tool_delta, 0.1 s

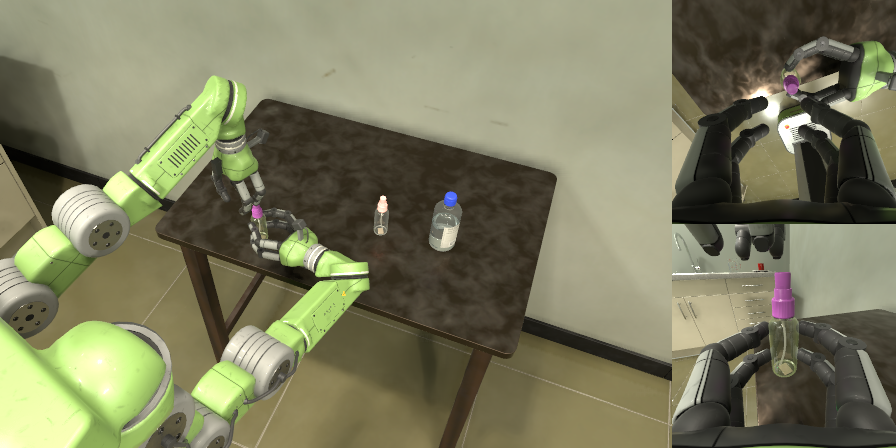R -170 976 868, -79 5 61, 61 -1 79, 27, tips 18 -21 146, 18 22 146, -18 21 146, -18 -21 146. L -202 877 858, 0 100 0, 72 0 -70, 35, tips 18 25 147, 18 -26 147, -18 -26 147, -18 26 147. Camera 1074, 0 74 67, 100 0 0

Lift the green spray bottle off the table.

R502493509506500500485t500523489i500466483m500466483r500534483 L502502522500500500501i500500500m500500500r500500500
